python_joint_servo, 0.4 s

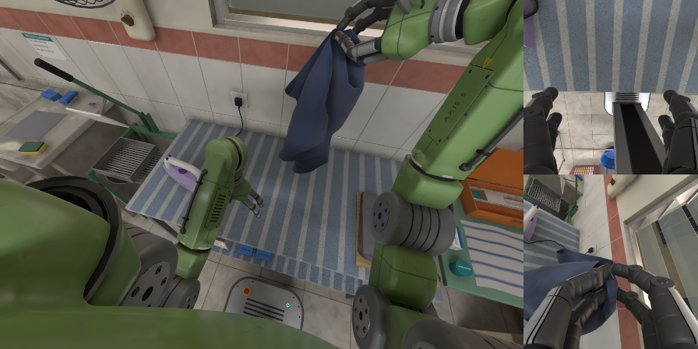R joints -1 18 85 60 92 -131 67, 562 -21 1467, 58 69 -44, 65 -7 75, 0, tips 17 -4 146, 18 10 145, -18 9 148, -18 -8 147. L joints -5 -60 95 82 109 161 -156, 349 172 1041, 0 0 -100, 0 -100 0, 126, tips 18 74 147, 18 -74 147, -18 -74 147, -18 74 147. Torso joints 801. Base. Camera 101 19 1635, 53 15 -83, 27 -96 0
right.servo_j([-0.011, 0.311, 1.480, 1.042, 1.606, -2.278, 1.162])
right.gripper.move(0.000)
right.move_thumb(0.017, -0.004, 0.146)
right.move_index(0.018, 0.010, 0.145)
right.move_middle(-0.018, 0.009, 0.148)
right.move_ring(-0.018, -0.008, 0.147)
left.servo_j([-0.095, -1.044, 1.652, 1.438, 1.897, 2.806, -2.720])
left.gripper.move(0.126)
left.move_thumb(0.018, 0.074, 0.147)
left.move_index(0.018, -0.074, 0.147)
left.move_middle(-0.018, -0.074, 0.147)
left.move_ring(-0.018, 0.074, 0.147)
torso.move(0.801)
base.move(0.000, 0.000, 0.000)

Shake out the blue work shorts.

right.servo_j([-0.010, 0.310, 1.480, 1.044, 1.607, -2.276, 1.162])
right.move_thumb(0.018, 0.025, 0.126)
right.move_index(0.018, -0.029, 0.118)
right.move_middle(-0.018, -0.036, 0.113)
right.move_ring(-0.018, 0.035, 0.114)
